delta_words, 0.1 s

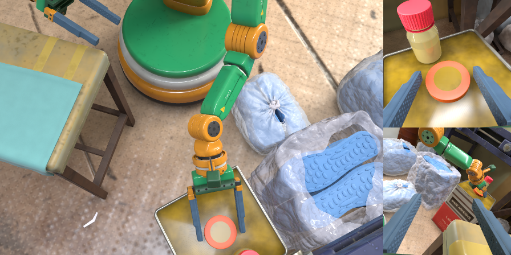R -185 646 444, 84 24 -48, -36 -40 -84, 80. L 64 775 33, 16 54 -83, -98 0 -19, 80. Camera 1137, 0 95 32, 100 0 0

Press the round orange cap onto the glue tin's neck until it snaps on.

R right 0 tipaway 0 L up 7 away 3 tipaway 0
